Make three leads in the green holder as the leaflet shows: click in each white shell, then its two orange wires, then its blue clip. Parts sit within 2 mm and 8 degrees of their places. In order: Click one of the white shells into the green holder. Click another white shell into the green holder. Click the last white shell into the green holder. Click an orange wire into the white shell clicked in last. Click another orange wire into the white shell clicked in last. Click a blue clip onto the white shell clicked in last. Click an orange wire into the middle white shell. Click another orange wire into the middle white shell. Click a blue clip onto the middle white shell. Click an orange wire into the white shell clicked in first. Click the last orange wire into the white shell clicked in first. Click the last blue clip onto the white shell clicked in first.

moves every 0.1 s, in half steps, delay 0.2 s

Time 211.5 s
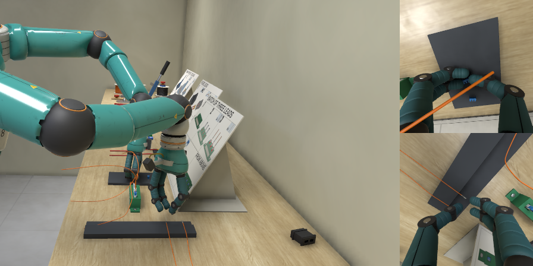C513 R487598473499600498420500560011t500485645i512514647m488514647e448539410 L457607543495600495508506600003t500512629i512496628m488488630e416509590

L501472498
L500468500
L500478500
hold
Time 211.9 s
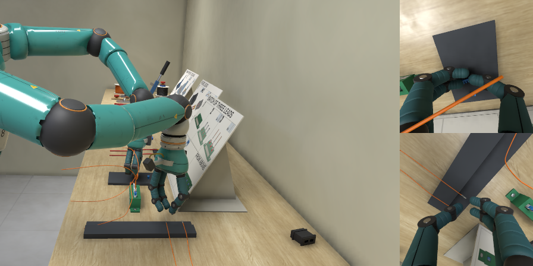C513 R487598473499600498420500560011t500485645i512514647m488514647e448539410 L457604543495600495508506600003t500512629i512496628m488488631e415507591

hold
hold
L498496490t500494497i500501499m500507497
L495492475500502500500t500493496i500502499e510488485
L492486452500506500500m500508496
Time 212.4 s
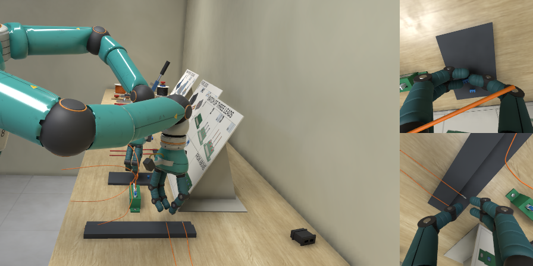C513 R487598473499600498420500560011t500485645i512514647m488514647e448539410 L457601543495600495508506600003t500512629i512496628m488488631e415506591

L489480434500508500500t500493496i500502500m500509496
L486478425500510500500i500502500
L486480425500510500500
L487488427500510500500e525492453
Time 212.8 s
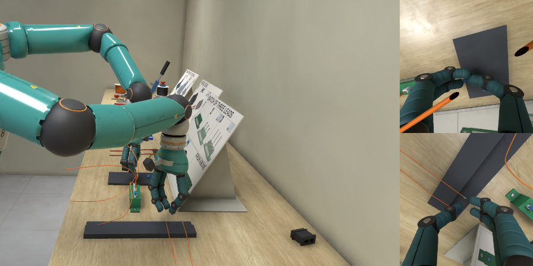C513 R487598473499600498420500560011t500485645i512514647m488514647e448539410 L456598533495600495511506599002t500511629i512498628m488488631e418503586

L489498432500510500500
L489506434500508500500
L489510437498508499500
L489510440498510499500
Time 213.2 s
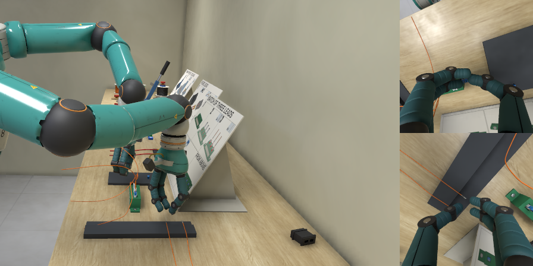C513 R487598473499600498420500560011t500485645i512514647m488514647e448539410 L453595517494600495519506598001t500511629i512499628m488487631e423502577

L488508444500510500500
L491506460500506500500e511504465
L496504476e505500481
L499502489497502500500e503500490
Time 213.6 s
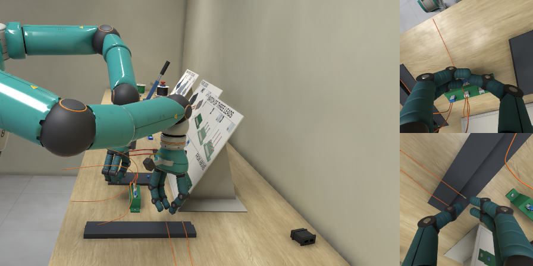C513 R487598473499600498420500560011t500485645i512514647m488514647e448539410 L451597504494600496526506596001t500511629i512499628m488487631e427505567

L498504496e503502497
L500500500500500500500
hold
hold
